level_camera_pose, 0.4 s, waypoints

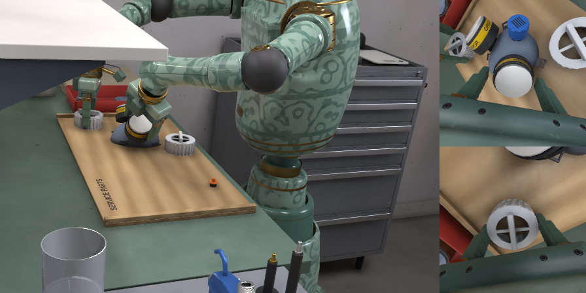R -308 537 1544, -1 100 1, 5 1 -100, 78. L -148 490 1398, -23 82 53, 74 50 -46, 80. Base. Camera 570, 4 35 93, 99 -11 0
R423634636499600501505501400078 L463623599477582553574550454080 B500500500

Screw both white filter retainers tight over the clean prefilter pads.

R423634636499600501505501400065 L465617596477582552575549455080
